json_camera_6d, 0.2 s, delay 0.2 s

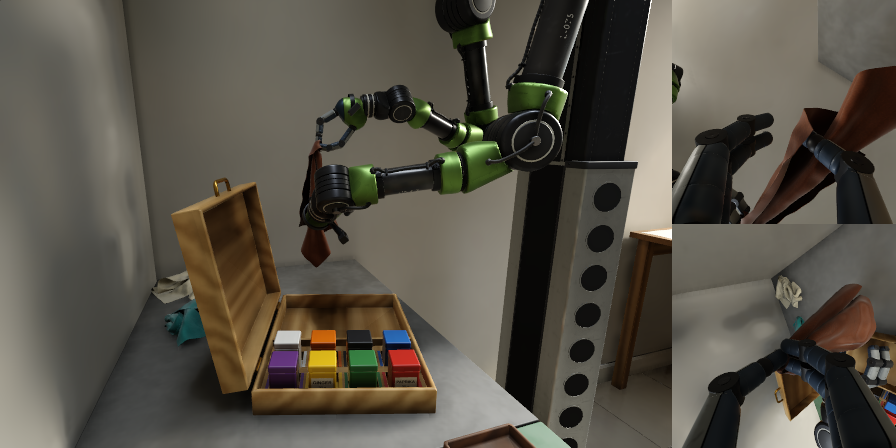R -41 -211 928, -71 70 1, 70 71 12, 0, tips 0 -5 142, 12 5 145, -12 6 145. L 4 -26 900, 28 0 96, -79 56 24, 23, tips 0 20 145, 12 -20 146, -12 -19 146. Base. Camera 399, 0 -98 -22
{"right": {"position": [-0.041, -0.211, 0.928], "rotation": [-0.077, -0.091, 0.993, 0.695, 0.709, 0.118], "gripper": 0.000, "thumb": [0.000, -0.005, 0.142], "index": [0.012, 0.005, 0.145], "middle": [-0.012, 0.006, 0.145]}, "left": {"position": [0.004, -0.026, 0.900], "rotation": [0.541, 0.826, -0.157, -0.792, 0.563, 0.237], "gripper": 0.023, "thumb": [0.000, 0.020, 0.145], "index": [0.012, -0.020, 0.146], "middle": [-0.012, -0.019, 0.146]}, "base": [0.000, 0.000, 0.000]}

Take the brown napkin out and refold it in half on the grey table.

{"right": {"position": [-0.041, -0.211, 0.928], "rotation": [-0.077, -0.090, 0.993, 0.695, 0.709, 0.118], "gripper": 0.000, "thumb": [0.000, 0.004, 0.138], "index": [0.012, -0.003, 0.141], "middle": [-0.012, -0.002, 0.142]}, "left": {"position": [0.001, -0.024, 0.903], "rotation": [0.541, 0.826, -0.156, -0.792, 0.563, 0.237], "gripper": 0.011, "thumb": [0.000, 0.015, 0.145], "index": [0.012, -0.014, 0.146], "middle": [-0.012, -0.014, 0.146]}, "base": [0.000, 0.000, 0.000]}
